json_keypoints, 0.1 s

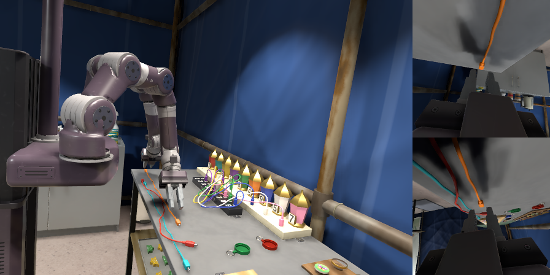R 341 -129 878, -1 -71 -70, 100 -2 0, 22. L 338 394 878, 0 70 -71, -100 0 0, 22. Base. Camera 81 -902 1223, 40 91 -12, 91 -39 12
{"right": {"points": [343.0, -43.9, 962.3, 320.1, -129.0, 878.0, 362.5, -129.7, 877.9]}, "left": {"points": [337.7, 310.0, 963.5, 316.5, 394.3, 878.1, 358.9, 394.3, 878.1]}, "base": [0.0, 0.0, 0.000]}

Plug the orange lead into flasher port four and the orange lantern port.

{"right": {"points": [342.7, -47.4, 960.0, 320.0, -132.2, 875.5, 362.5, -132.7, 875.3]}, "left": {"points": [337.2, 314.2, 960.9, 316.0, 398.4, 875.4, 358.5, 398.4, 875.4]}}
